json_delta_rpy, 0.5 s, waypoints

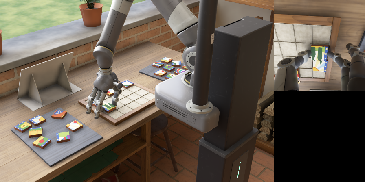R 477 148 43, 0 0 -100, -4 100 0, 50, tips 0 -39 176, 30 94 176, 0 35 178, -30 95 176. Base. Camera -649 971 906, 65 -58 -49, -67 -74 -2

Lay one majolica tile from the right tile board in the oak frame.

{"arm": {"position": {"x": -0.8, "y": 8.4, "z": -1.4}, "rotation": {"roll": 0.0, "pitch": -0.1, "yaw": 0.0}, "grip": 0.38, "thumb": {"thumb_x": 0.0, "thumb_y": -3.0, "thumb_z": 0.2}, "index": {"index_x": 0.0, "index_y": 1.9, "index_z": -1.0}, "middle": {"middle_x": 0.0, "middle_y": 4.2, "middle_z": 0.2}, "ring": {"ring_x": 0.0, "ring_y": 1.9, "ring_z": -1.0}}, "base": {"forward": 0.2, "left": 0.0, "turn_left": 0.0}}
